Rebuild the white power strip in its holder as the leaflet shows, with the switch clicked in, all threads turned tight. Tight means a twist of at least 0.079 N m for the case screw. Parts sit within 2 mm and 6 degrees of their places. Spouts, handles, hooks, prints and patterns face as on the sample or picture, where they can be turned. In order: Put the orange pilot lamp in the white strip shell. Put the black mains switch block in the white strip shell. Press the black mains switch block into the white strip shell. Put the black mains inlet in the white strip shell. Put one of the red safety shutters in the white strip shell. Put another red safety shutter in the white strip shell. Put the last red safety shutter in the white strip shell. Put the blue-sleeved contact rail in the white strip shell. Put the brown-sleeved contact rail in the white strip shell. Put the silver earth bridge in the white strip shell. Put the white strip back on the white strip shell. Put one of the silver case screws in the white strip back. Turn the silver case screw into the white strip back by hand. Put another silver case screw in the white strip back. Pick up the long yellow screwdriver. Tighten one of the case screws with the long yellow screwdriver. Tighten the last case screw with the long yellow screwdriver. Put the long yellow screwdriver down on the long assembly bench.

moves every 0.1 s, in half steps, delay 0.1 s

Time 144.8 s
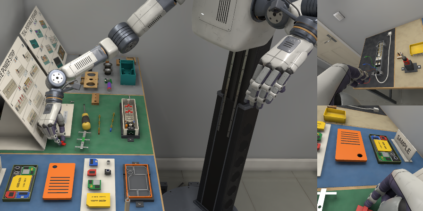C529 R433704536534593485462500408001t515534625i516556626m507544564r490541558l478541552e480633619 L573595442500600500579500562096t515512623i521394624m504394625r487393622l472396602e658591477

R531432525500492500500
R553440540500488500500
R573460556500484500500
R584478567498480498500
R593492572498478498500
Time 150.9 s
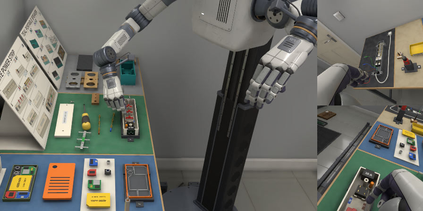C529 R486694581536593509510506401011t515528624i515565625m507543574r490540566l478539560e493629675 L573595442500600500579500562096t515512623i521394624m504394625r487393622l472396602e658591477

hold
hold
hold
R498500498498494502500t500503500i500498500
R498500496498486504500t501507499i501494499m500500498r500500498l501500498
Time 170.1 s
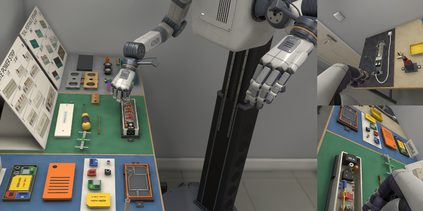C529 R486694591499600497468497405000t521544580i517548624m506543574r490540566l478539560e533636686 L573595442500600500579500562096t515512623i521394624m504394625r487393622l472396602e658591477

hold
hold
hold
Rt500500502i499503501
Rt499498517i498517504
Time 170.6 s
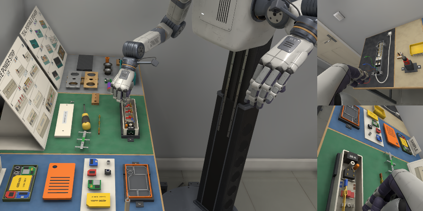C529 R486694591500600500468500405000t521544581i517548625m506543574r490540566l478539560e533637685 L573595442500600500579500562096t515512623i521394624m504394625r487393622l472396602e658591477

Rt497481538i497538504
Rt495454541i499549499
Rt496449527i500542496l501500500
Rt497460507
Rt499481498
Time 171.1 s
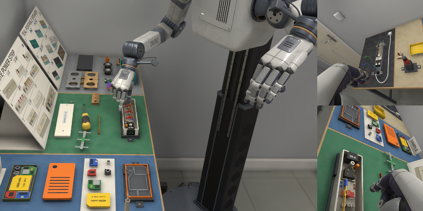C529 R486694591500600500468500405062t516495625i515600625m506543574r490540566l478539560e533637686 L573595442500600500579500562096t515512623i521394624m504394625r487393622l472396602e658591477

hold
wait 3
R498500498500502500500t500503501i500497501
R496500496500506500500t500511501i500488501
R491500493500514500500i500488501
R487500489500522500500t500513500i500489500e535526468
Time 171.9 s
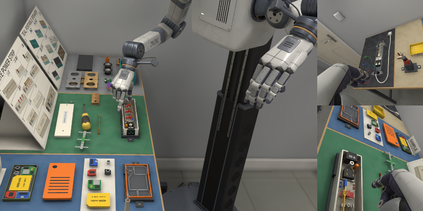C529 R486694591500600500466500406060t515495625i515596626m506543574r490540566l479539560e534638684 L573595442500600500579500562096t515512623i521394624m504394625r487393622l472396602e658591477

R482500486500528500500t500511500i500491500e543532457
R478500484500532500500t500513500i500490500
R476500483502534502500t500514500i500489500
R476500483502534502500t500512500i500490500
R478500482500534500500t500510500i500488500
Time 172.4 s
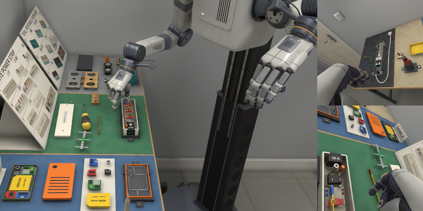C529 R482694588500600500446500416036t515511624i515581626m506543574r490540566l479539560e542644675 L573595442500600500579500562096t515512623i521394624m504394625r487393622l472396602e658591477

R478500482500534500500t500509500i500487500
R478500482500534500500t500509500i500487500e520522447
R478500482500534500500t500509500i500493500e505518457
R476500483500534502500t500501500i500496499e494514466
R476500483500534500500t500506499i501492498m500500498r500500498l500501498e492514467
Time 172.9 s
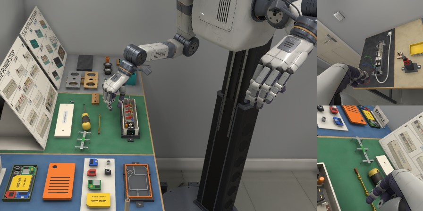C529 R476694584500600500425500434013t515526625i515564626m506543574r490540566l479539560e548650662 L573595442500600500579500562096t515512623i521394624m504394625r487393622l472396602e658591477

R476500483500534500500t500500499i500498500m500501500r500499500l501500500e488512465
R478500482500534500500t500505499i500495499m500500499r500500499l500500499e486512465
R478500482502534502500t500502501i499503501m500500501r500500501l500500501e482512466
R478500482502534500500t500502500i500498499e480512466
R476502483500534500500t500501501i500503501e476510467
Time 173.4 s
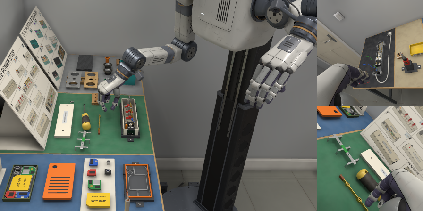C529 R471694580500600500409500459006t515530624i516559625m506544573r490540565l478539559e545653654 L573595442500600500579500562096t515512623i521394624m504394625r487393622l472396602e658591477

R476504483500534500500i500502500e474508469
R480506484500530500500e471506475
R482508488500526500500e470504481
R489506491500518500500e473504491
R491502495500512500500e479502496
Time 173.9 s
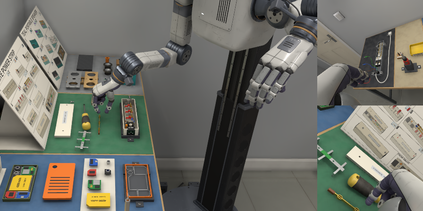C529 R466695576500600500401500484006t515531625i516562625m506544574r490540566l478539560e539655647 L573595442500600500579500562096t515512623i521394624m504394625r487393622l472396602e658591477

Re488500499
R498500500
hold
hold
hold
R495514493e482500502
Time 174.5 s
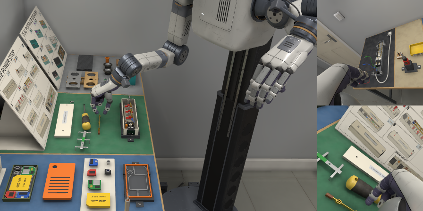C529 R464695575500600500401500489006t515531625i516562625m506544574r490540566l478539560e536655647 L573595442500600500579500562096t515512623i521394624m504394625r487393622l472396602e658591477

R490528485e466498504
R490544487e472498503
R495550493e490498501
R500546500
R502532500
